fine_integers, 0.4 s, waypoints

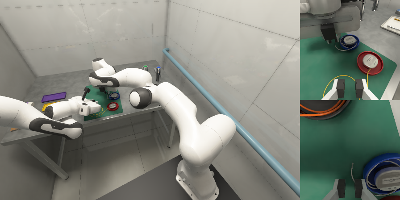R 824 -104 34, 0 0 -100, -66 -75 0, 14. L 674 1 98, 50 -74 -46, -83 -56 0, 16. Camera -89 -37 719, 66 -33 -67, -45 -89 0
82420,-10412,3356,-29409,11023,18,1400,67374,55,9757,20544,-10958,12581,1606

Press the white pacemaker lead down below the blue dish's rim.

82374,-10504,2029,-29405,11030,11,1400,67362,26,9775,20537,-10965,12581,1606
